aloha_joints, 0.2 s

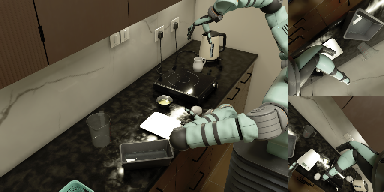R joints 148 39 -91 81 -101 104 -141, 403 38 550, -1 0 -100, 100 0 -1, 81, tips 13 -10 103, 18 89 104, 3 90 105. L joints 63 37 -86 136 67 -157 1, 407 120 184, 96 23 17, -19 8 98, 81, tips 13 10 103, 18 -89 104, 3 -90 105. Torso joints 319. Camera -65 1087 1023, 49 -67 -56, -82 -58 -2
[1.103, 0.653, -1.497, 2.367, 1.175, -2.736, 0.022, 1.00, 0.013, 0.010, 0.103, 0.018, -0.089, 0.104, 0.003, -0.090, 0.105, 2.589, 0.680, -1.593, 1.412, -1.766, 1.817, -2.468, 1.00, 0.013, -0.010, 0.103, 0.018, 0.089, 0.104, 0.003, 0.090, 0.105, 0.319]

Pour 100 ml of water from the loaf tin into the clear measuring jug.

[0.958, 0.635, -1.357, 2.366, 0.984, -2.706, 0.468, 1.00, 0.013, 0.010, 0.103, 0.018, -0.089, 0.104, 0.003, -0.090, 0.105, 2.591, 0.679, -1.594, 1.409, -1.765, 1.819, -2.471, 1.00, 0.013, -0.010, 0.103, 0.018, 0.089, 0.104, 0.003, 0.090, 0.105, 0.318]
